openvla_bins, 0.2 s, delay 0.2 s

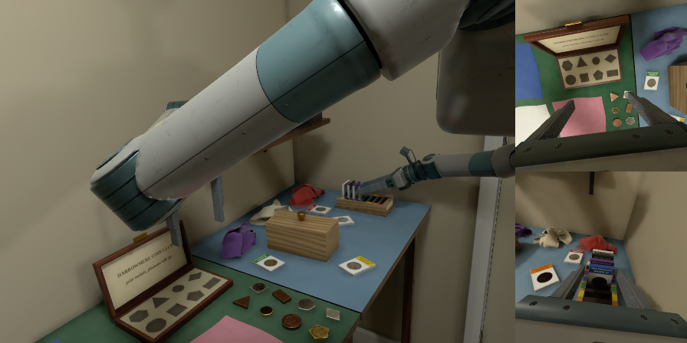R 407 61 1412, -70 30 65, 58 -28 76, 76. L -136 131 871, 8 95 29, 60 -28 75, 128. Base. Camera 589, -8 -95 -30

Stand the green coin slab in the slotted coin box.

129 120 124 128 128 128 152 128 128 128 128 128 128 255 128 128 128
